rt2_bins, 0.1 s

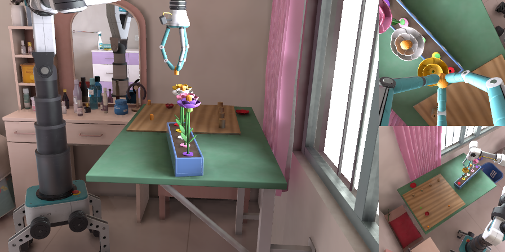R 460 -541 1085, 0 4 -100, -5 100 4, 13, tips 0 -11 198, 12 6 198, -12 7 199. Base. Camera 22 -1792 1253, 35 89 -28, 93 -36 2

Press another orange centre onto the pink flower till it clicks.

0 126 106 127 128 127 129 255 128 128 128 128 128 128 128 128 128 128 128 128
